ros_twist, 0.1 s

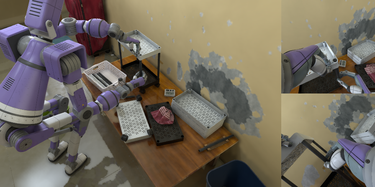R 613 -289 212, 91 42 -3, 42 -90 11, 10, tips 14 33 124, 21 59 125, 4 57 125, -12 54 120. L 625 -255 347, -11 -33 -94, -89 44 -5, 0, tips 15 -37 124, 21 -49 125, 4 -49 124, -11 -48 120. Base. Camera -369 -972 1164, 59 42 -69, 56 -83 -3

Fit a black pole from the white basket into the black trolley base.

right_twist: {linear: {x: -0.003, y: -0.003, z: 0.035}, angular: {x: 0.00, y: 0.00, z: 0.00}}
right_gripper: {position: 0.000}
right_thumb: {thumb_x: 0.000, thumb_y: 0.000, thumb_z: 0.000}
right_index: {index_x: 0.000, index_y: 0.000, index_z: 0.000}
right_middle: {middle_x: 0.000, middle_y: 0.000, middle_z: 0.000}
right_ring: {ring_x: 0.000, ring_y: 0.000, ring_z: 0.000}
left_twist: {linear: {x: 0.002, y: 0.002, z: 0.034}, angular: {x: 0.00, y: 0.00, z: 0.00}}
left_gripper: {position: 0.000}
left_thumb: {thumb_x: 0.000, thumb_y: 0.000, thumb_z: 0.000}
left_index: {index_x: 0.000, index_y: 0.000, index_z: 0.000}
left_middle: {middle_x: 0.000, middle_y: 0.000, middle_z: 0.000}
left_ring: {ring_x: 0.000, ring_y: 0.000, ring_z: 0.000}
cmd_vel: {linear: {x: 0.000, y: 0.000}, angular: {z: 0.00}}
